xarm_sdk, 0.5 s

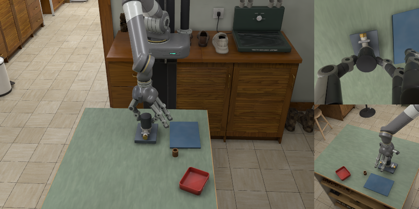R 603 -19 101, 0 0 -100, 24 97 0, 44, tips 0 -35 175, 30 106 172, 0 32 177, -30 105 171. Camera 1872 132 996, -84 -7 -54, -6 100 -2
arm.set_servo_cartesian([602.9, -19.1, 101.1, 179.9, 0.0, 166.3])
arm.set_gripper_position(243)
arm.move_thumb(0.0, -35.0, 175.4)
arm.move_index(30.3, 105.7, 171.6)
arm.move_middle(0.0, 31.8, 177.4)
arm.move_ring(-30.3, 105.1, 171.4)

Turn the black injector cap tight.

arm.set_servo_cartesian([601.7, -19.1, 101.8, 179.9, 0.0, 102.3])
arm.set_gripper_position(160)
arm.move_thumb(0.0, -11.6, 168.3)
arm.move_index(30.3, 103.9, 171.7)
arm.move_middle(0.0, -1.9, 164.5)
arm.move_ring(-30.3, 94.9, 176.0)
